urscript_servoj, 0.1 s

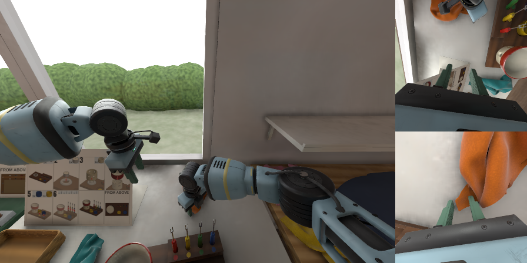R joints 104 3 -104 68 84 -74 24, 529 17 13, 3 -3 -100, 70 -71 4, 35. L joints 127 44 -92 107 95 -89 -29, 504 197 254, 14 -3 -99, -99 3 -14, 42. Torso joints 430. Base. Head 0 29. Camera 192 0 577, 88 0 -48, 0 -100 0
servoj([1.8228, 0.0446, -1.8097, 1.1940, 1.4651, -1.2964, 0.4131]) # right
rq_move(174) # right
servoj([2.2212, 0.7680, -1.6058, 1.8653, 1.6523, -1.5552, -0.5003]) # left
rq_move(158) # left
set_torso([0.430])
set_base([0.000, 0.000, 0.0000])
set_head([0.0001, 0.4993])

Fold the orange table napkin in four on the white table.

servoj([1.8189, 0.0430, -1.8121, 1.1897, 1.4628, -1.2923, 0.4119]) # right
rq_move(192) # right
servoj([2.2217, 0.7676, -1.6055, 1.8635, 1.6526, -1.5557, -0.5016]) # left
set_head([0.0025, 0.4999])
